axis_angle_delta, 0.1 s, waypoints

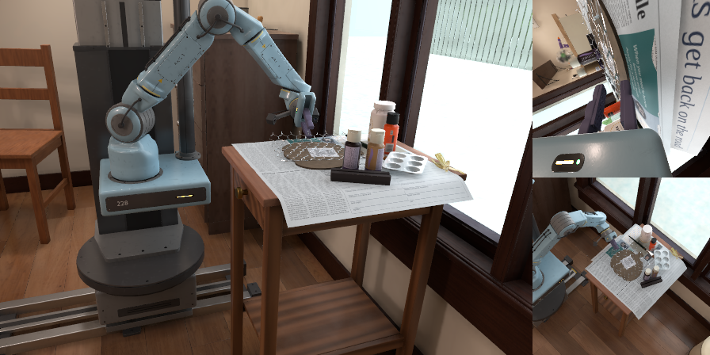R 341 456 508, 90 -15 -41, -41 6 -91, 22. Base. Camera 1359 -32 833, -87 32 -38, 33 94 3

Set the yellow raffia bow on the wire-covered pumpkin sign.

position: -0.6 0.1 0.1; rotation: 0.25 -0.97 -0.03 0.6
base: 0.0 0.0 0.0
